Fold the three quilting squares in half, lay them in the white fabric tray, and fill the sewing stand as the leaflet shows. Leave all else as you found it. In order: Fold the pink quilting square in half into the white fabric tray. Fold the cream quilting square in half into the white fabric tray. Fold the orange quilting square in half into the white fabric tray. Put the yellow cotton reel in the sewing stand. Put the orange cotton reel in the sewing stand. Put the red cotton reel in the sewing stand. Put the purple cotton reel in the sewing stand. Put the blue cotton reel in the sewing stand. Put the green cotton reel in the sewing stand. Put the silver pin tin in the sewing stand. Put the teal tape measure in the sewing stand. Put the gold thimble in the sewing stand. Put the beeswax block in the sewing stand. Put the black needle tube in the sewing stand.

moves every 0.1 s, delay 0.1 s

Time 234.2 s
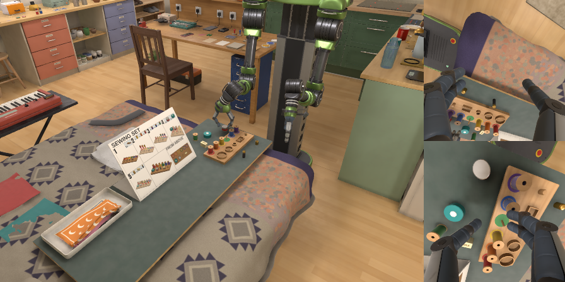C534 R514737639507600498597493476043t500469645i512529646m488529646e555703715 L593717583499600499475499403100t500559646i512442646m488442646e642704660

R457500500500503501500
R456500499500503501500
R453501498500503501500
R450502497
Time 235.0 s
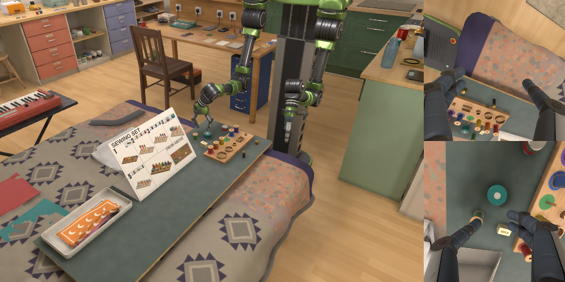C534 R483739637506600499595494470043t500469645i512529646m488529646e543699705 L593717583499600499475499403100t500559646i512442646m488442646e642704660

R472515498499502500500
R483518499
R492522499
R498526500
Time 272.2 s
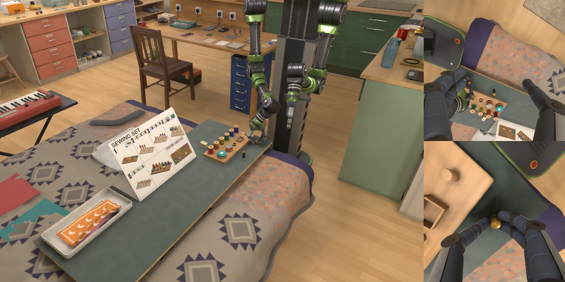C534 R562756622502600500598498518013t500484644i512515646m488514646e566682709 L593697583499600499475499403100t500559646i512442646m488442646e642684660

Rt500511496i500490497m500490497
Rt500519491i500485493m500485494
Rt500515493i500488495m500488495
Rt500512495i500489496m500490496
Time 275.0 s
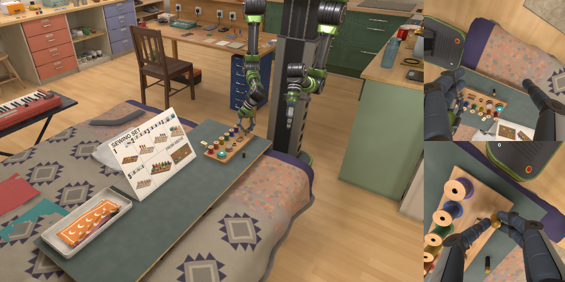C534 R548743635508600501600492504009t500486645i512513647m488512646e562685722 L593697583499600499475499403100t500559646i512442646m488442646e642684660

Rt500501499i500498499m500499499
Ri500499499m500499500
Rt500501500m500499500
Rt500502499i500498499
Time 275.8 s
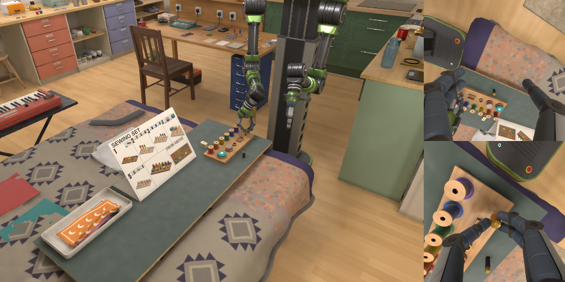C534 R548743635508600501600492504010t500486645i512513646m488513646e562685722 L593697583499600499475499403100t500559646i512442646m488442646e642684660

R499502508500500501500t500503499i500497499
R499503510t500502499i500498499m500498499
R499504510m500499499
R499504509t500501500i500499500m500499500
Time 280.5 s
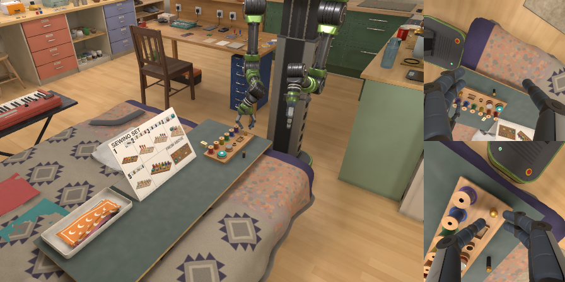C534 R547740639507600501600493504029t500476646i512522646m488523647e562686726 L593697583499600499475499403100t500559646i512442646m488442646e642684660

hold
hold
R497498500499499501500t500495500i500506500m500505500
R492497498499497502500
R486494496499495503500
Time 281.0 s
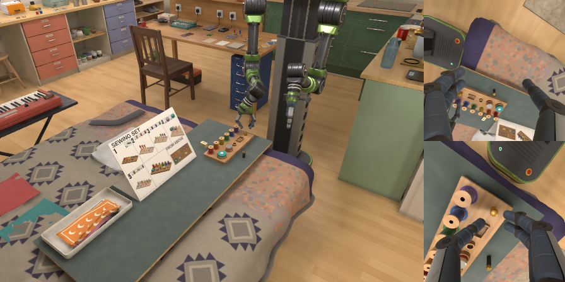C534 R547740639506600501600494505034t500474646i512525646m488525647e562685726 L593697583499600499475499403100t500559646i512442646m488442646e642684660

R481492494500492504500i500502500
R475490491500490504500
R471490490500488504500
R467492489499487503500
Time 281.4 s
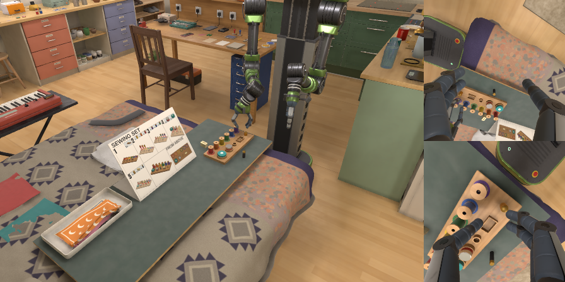C534 R540737636503600501599497514039t500471646i512528646m488528647e561685725 L593697583499600499475499403100t500559646i512442646m488442646e642684660

R465495489499486503500
R464498489499486502500
R464499489499486501500
R463499489499487501500
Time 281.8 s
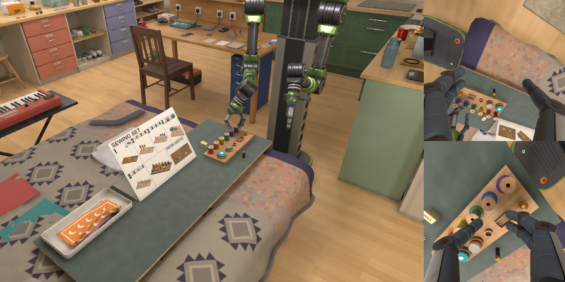C534 R529736632500600501596500529039t500471646i512528646m488528647e560685723 L593697583499600499475499403100t500559646i512442646m488442646e642684660

R463499489499487500500
R463499489500486500500
R463499489500486500500
R463499489500486501500
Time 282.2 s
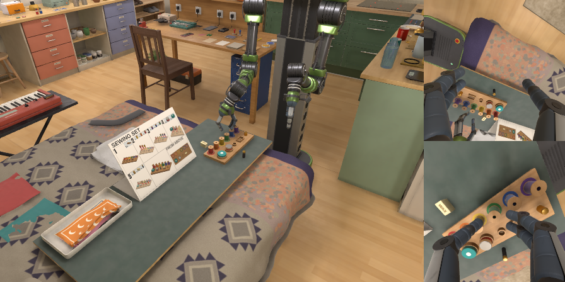C534 R517736629500600500590499543039t500471646i512528646m488528647e557684720 L593697583499600499475499403100t500559646i512442646m488442646e642684660

R463500489499486501500
R462501489500486500500
R461503488500485500500
R460506487500484500500
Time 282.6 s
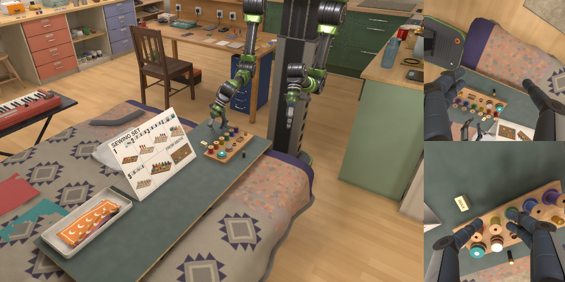C534 R505736625500600501582499557039t500471646i512528646m488528647e553683715 L593697583499600499475499403100t500559646i512442646m488442646e643684660

R460510488500483499500
R463513489500485499500
R468516490500488499500
R476520493500492500500
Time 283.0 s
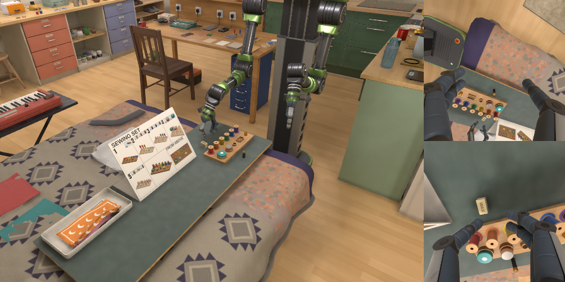C534 R492740621502600502571498571039t500471646i512528646m488528647e547681709 L593697583499600499475499403100t500559646i512442646m488442646e643684660

R485524496
R491527498
R496528499
R498525500
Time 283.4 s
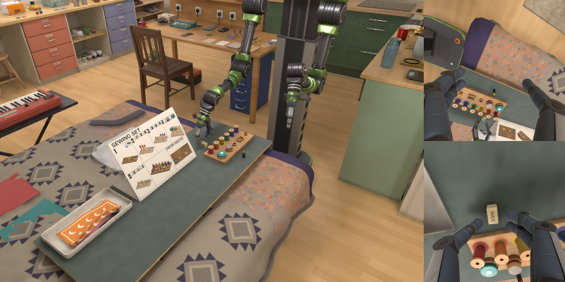C534 R487748619502600502567497574039t500471646i512528646m488528647e542678705 L593697583499600499475499403100t500559646i512442646m488442646e643684660

R500520501
R500512501
hold
hold
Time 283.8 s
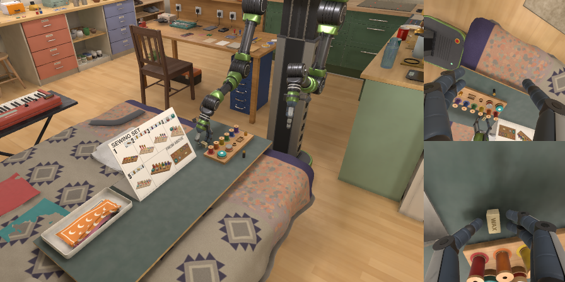C534 R486754619502600502567498574039t500471646i512528646m488528647e541678703 L593697583499600499475499403100t500559646i512442646m488442646e643684660

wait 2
R500499500t500509500i500492500m500491500
R500499499t500503499i500498500m500498500
Rt500511497i500492498m500492498
Rt500505500i500495500m500495500
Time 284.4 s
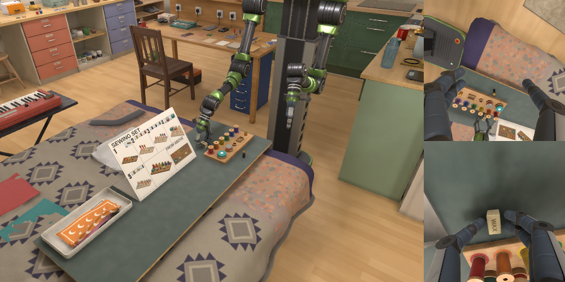C534 R486755619501600502567498574030t500476646i512524647m488523647e541677703 L593697583499600499475499403100t500559646i512442646m488442646e643684660

Rt500503500
Rt500502501i500497501m500497501
Ri500499500m500498500
Rt500511496i500492497m500491497
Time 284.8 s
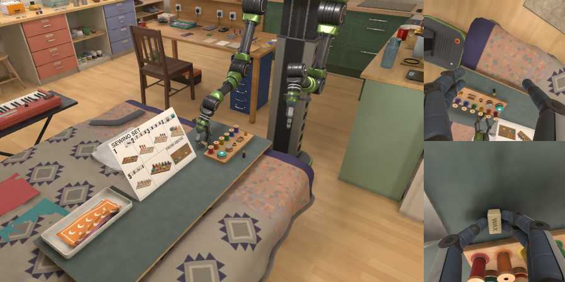C534 R486755619501600502567498574021t500481645i512520646m488519647e541677703 L593697583499600499475499403100t500559646i512442646m488442646e643684660

Rt500518492i500486495m500485494
hold
Rt500514494i500488496m500487495
Rt500513495
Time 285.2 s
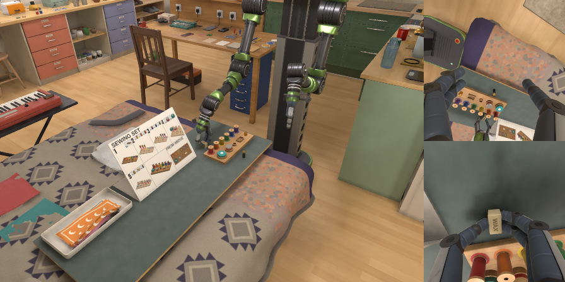C534 R486755619501600502567498574016t500484644i512518646m488517646e541677703 L593697583499600499475499403100t500559646i512442646m488442646e643684660

R500497500m500488496
R500493501500502500500
R501486501500504500500t500512496i500489497
R501480501500507500500
R502474502500510500500
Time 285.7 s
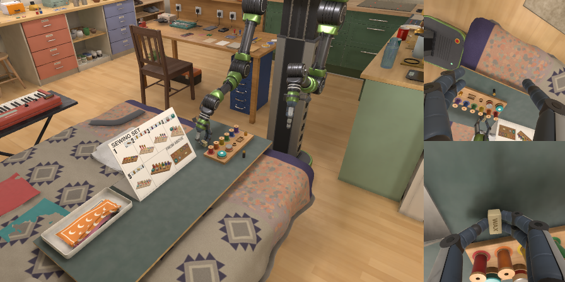C534 R486752619502600502569498573017t500484644i512518646m488517646e541677703 L593697583499600499475499403100t500559646i512442646m488442646e643684660

R503469502500513500500i500490496m500489496
R507465503500516500500t500511496i500491497m500490497
R513463504500518500500t500510496i500492497m500491497
R519467505500520500500
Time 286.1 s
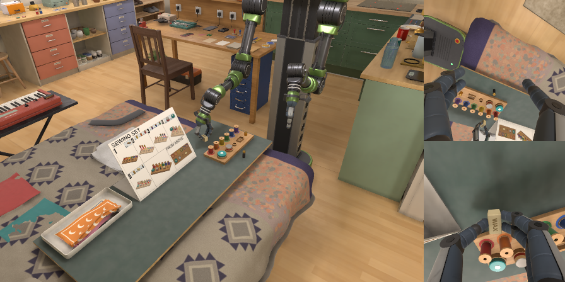C534 R487742619502600501579498562017t500483644i512518646m488517646e543678704 L593697583499600499475499403100t500559646i512442646m488442646e643684660

R523473505500521500500t500509497
R527481505500521500500
R530489505500521500500
R532494506501521500500
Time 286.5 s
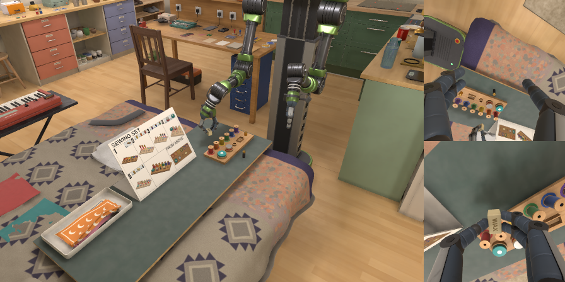C534 R495734620502600501591498542017t500483644i512518646m488517646e547680706 L593697583499600499475499403100t500559646i512442646m488442646e643684660

R535496505500521500500i500493498m500492497
R537497505500522500500
R539498505500522500500
R538498505501522500500
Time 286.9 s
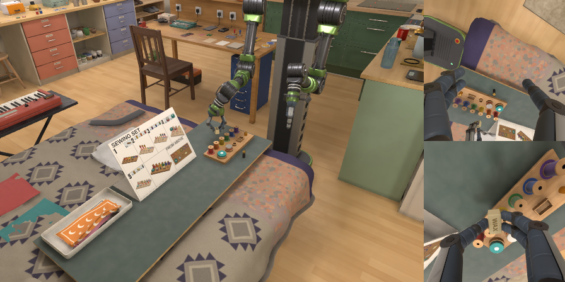C534 R506733622502600500598498519017t500483644i512518646m488517646e551681707 L593697583499600499475499403100t500559646i512442646m488442646e643684660

R538499505501522500500
R537500504500522500500
R537502503500522500500
R537504503500523499500
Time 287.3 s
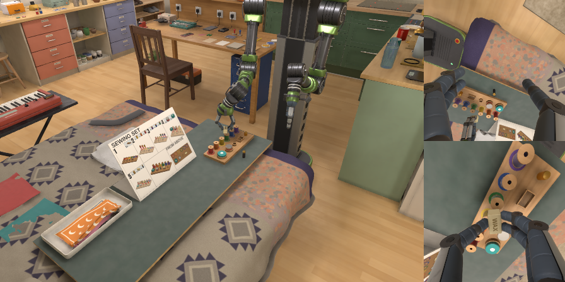C534 R518733623501600500600499494017t500483644i512518646m488517646e554681706 L593697583499600499475499403100t500559646i512442646m488442646e643684660

R536506503500523499500
R534508504500523499500
R531510505500523500500
R526512505501522500500
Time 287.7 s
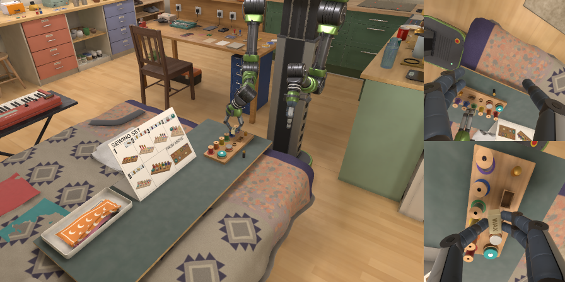C534 R530735624502600499595498469017t500483644i512518646m488517646e557680705 L593697583499600499475499403100t500559646i512442646m488442646e643684660

R521515505500520500500
R515516505500516500500
R511515504500512499500
R507511503500508499500
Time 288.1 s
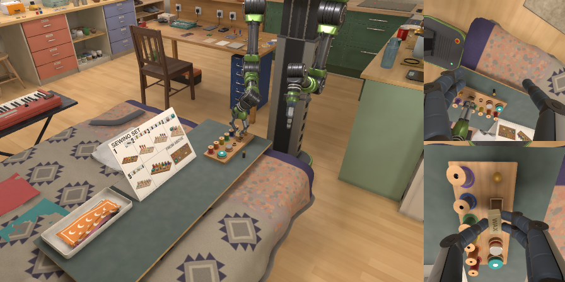C534 R537740625501600499586499449017t500483644i512518646m488517646e559680703 L593697583499600499475499403100t500559646i512442646m488442646e643684660

hold
hold
R500500501500501500500
hold
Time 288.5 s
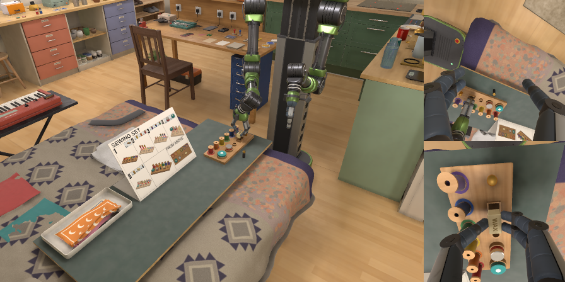C534 R538742625502600499583498444017t500483644i512518646m488517646e559680702 L593697583499600499475499403100t500559646i512442646m488442646e643684660

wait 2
R501502502
R502505503
R502508503
R502509503
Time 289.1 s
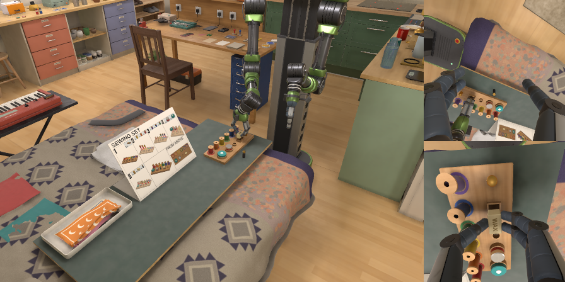C534 R538743626502600499583498444017t500483644i512518646m488517646e559680702 L593697583499600499475499403100t500559646i512442646m488442646e643684660

R501508502
R501507502
hold
hold
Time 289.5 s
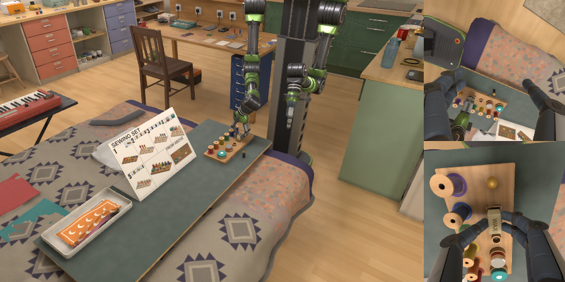C534 R538746626502600499583498444017t500483644i512518646m488517646e559680703 L593697583499600499475499403100t500559646i512442646m488442646e643684660

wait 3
R500500501
R500501501
R500502501
R500503501
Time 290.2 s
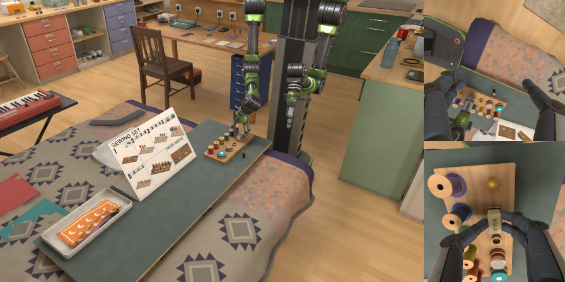C534 R539747626502600499583498444017t500483644i512518646m488517646e559680703 L593697583499600499475499403100t500559646i512442646m488442646e643684660

R500504501
R500505501
R500505501
R500504501
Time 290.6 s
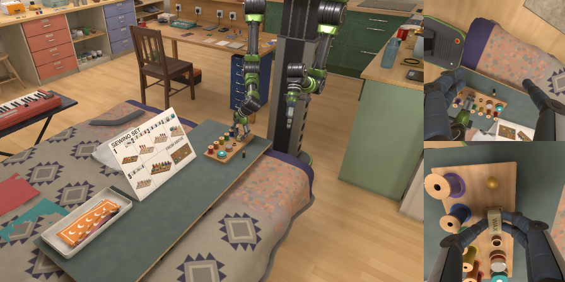C534 R538748626502600499583498444017t500483644i512518646m488517646e559680702 L593697583499600499475499403100t500559646i512442646m488442646e643684660

R500503501
R500502501
hold
hold
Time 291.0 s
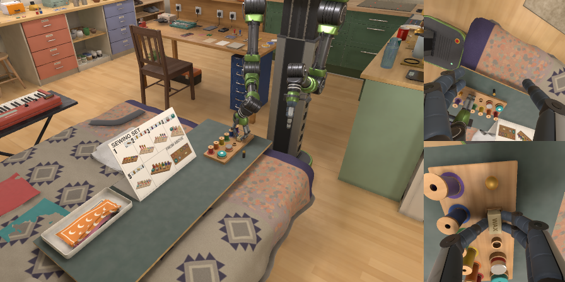C534 R538749626502600499583498444017t500483644i512518646m488517646e559680702 L593697583499600499475499403100t500559646i512442646m488442646e643684660

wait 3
Rt500504499i500496499m500496499
Rt500501500i500499500m500500501
Rt500499500i500502500m500502500
R501500500t500498500i500503500m500503500
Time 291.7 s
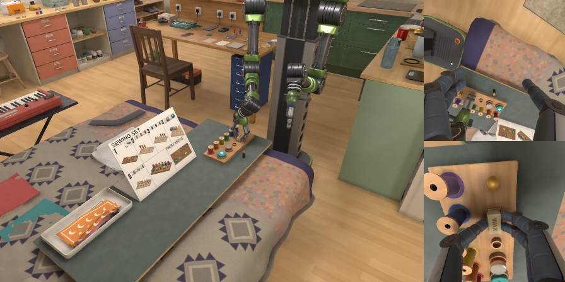C534 R538749626502600499583498444019t500482645i512518646m488518647e559680702 L593697583499600499475499403100t500559646i512442646m488442646e643684660

Rt500497500i500504500m500504500
R500499500m500503500
R500499501i500501500
Rt500498500
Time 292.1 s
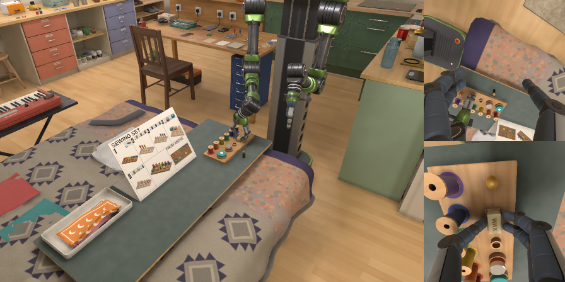C534 R539750626502600499583498444026t500479645i512522646m488522646e559680702 L593697583499600499475499403100t500559646i512442646m488442646e643684660

Rt500498500i500501500m500501500
Rt500498500
R500496501t500498500
R501492500
R501487500
R501483500
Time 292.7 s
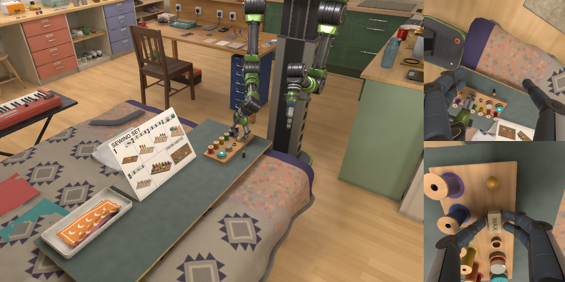C534 R539749626502600499583498444029t500476645i512523646m488522646e559680702 L593697583499600499475499403100t500559646i512442646m488442646e643684660

R500482501
R500483501
R500487501
hold
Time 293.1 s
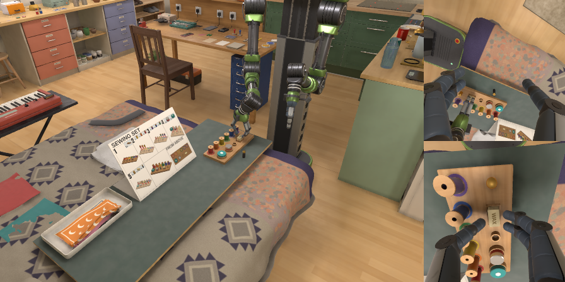C534 R539743626502600499583498444030t500476645i512523646m488522646e559680703 L593697583499600499475499403100t500559646i512442646m488442646e643684660

hold
hold
hold
R501497497500498500500t500498500i500502500m500503500
R501495493500496500500
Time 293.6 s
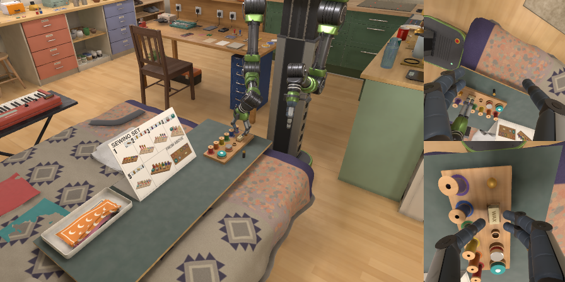C534 R539742626502600499583498444030t500476645i512523646m488522646e559680703 L593697583499600499475499403100t500559646i512442646m488442646e643684660

R502492487500493500500m500502500
R503491482500490500500
R504490476500486500500
R504491471500484500500
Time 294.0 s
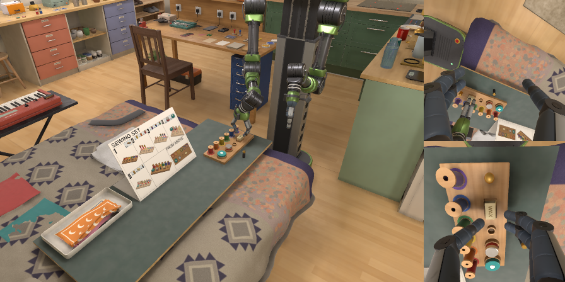C534 R539740623502600499586498449033t500474645i512525647m488525647e559679700 L593697583499600499475499403100t500559646i512442646m488442646e643684660

R504494467499482500500
R504497465499481500500
R504498464500481500500
R504499464500480500500
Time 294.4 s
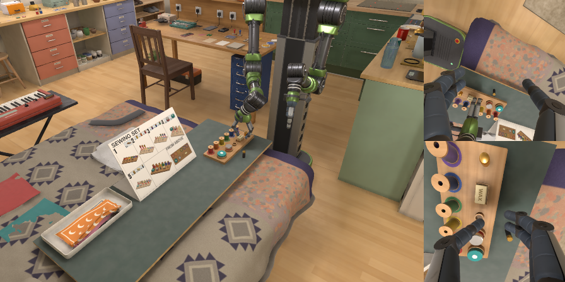C534 R540738612502600500594498467034t500474645i512525647m488525647e560675693 L593697583499600499475499403100t500559646i512442646m488442646e643684660

R502499464500480500500
R501501466499481501500
R499502469499483501500
R498505474499485501500
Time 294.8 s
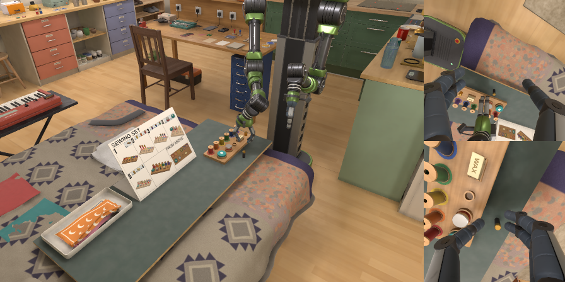C534 R541738600502600501599498488034t500474645i512525647m488525647e560670684 L593697583499600499475499403100t500559646i512442646m488442646e643684660

R497505480499488501500
R498505486499491501500
R499503492499494501500
hold
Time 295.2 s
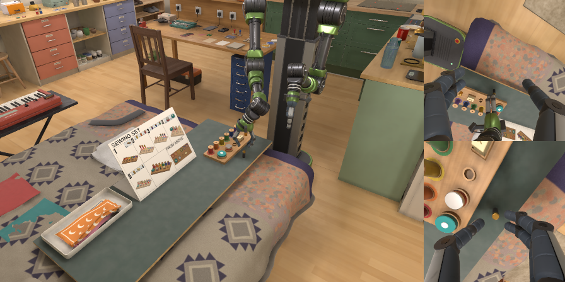C534 R540740592501600501600499503034t500474645i512525647m488525647e560665677 L593697583499600499475499403100t500559646i512442646m488442646e643684660

hold
hold
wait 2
R499502501t500503500i500497500m500497500
R499505501t500505499i500496499m500496499
